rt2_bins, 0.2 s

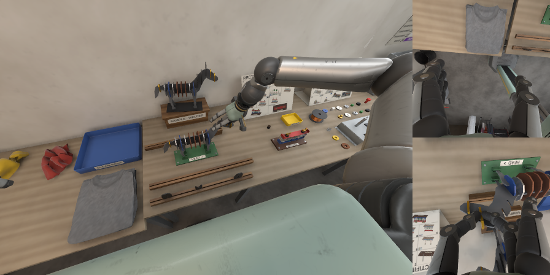R 543 -251 250, 32 13 -94, -3 99 13, 0, tips 0 -9 144, 23 84 143, 0 7 146, -23 78 145. L 340 445 460, 0 0 -100, 0 -100 0, 126, tips 0 76 145, 23 -74 147, 0 -74 147, -23 -74 147. Base. Head -16 53. Camera 125 -20 754, 57 -17 -80, -28 -96 0

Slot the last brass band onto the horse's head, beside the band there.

0 128 128 126 128 128 128 255 128 119 132 128 125 130 128 142 136 128 128 128 128 128 128 128 128 128 0 128 128 128 128 128 128 128 128 128 128 128 128 128 128 128 128 128
